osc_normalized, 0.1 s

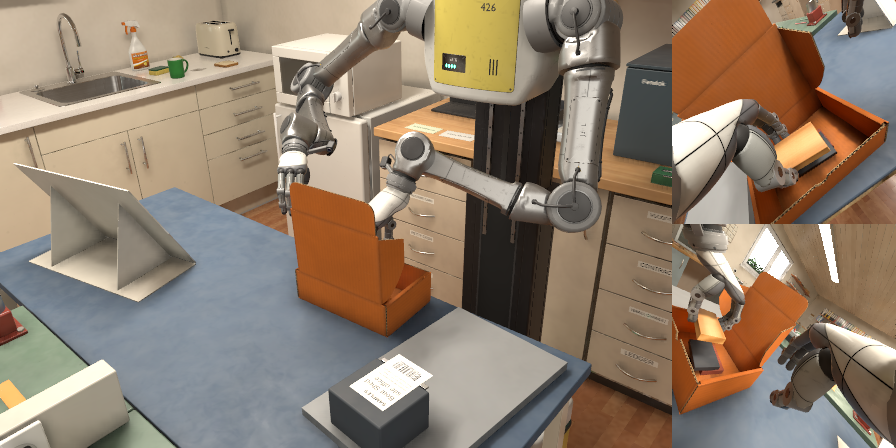R 518 -208 1003, 37 29 -88, 69 55 47, 43, tips 14 22 135, 25 81 135, 6 80 136, -11 81 132. L 496 4 951, 0 0 -100, -99 12 0, 44, tips 13 -18 134, 25 -78 135, 7 -79 135, -11 -79 131. Base. Camera 1350 741 1592, -63 -63 -45, -68 73 -6

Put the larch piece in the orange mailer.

[0.000, 0.000, 0.000, 0.000, 0.000, 0.000, 0.18, 0.000, 0.000, 0.000, 0.000, 0.000, 0.000, 0.000, 0.000, 0.000, 0.000, 0.000, 0.000, 0.019, -0.015, -0.069, 0.003, 0.002, 0.015, 0.43, 0.000, 0.000, 0.000, 0.000, 0.000, 0.000, 0.000, 0.000, 0.000, 0.000, 0.000, 0.000, 0.000, 0.000, 0.000]
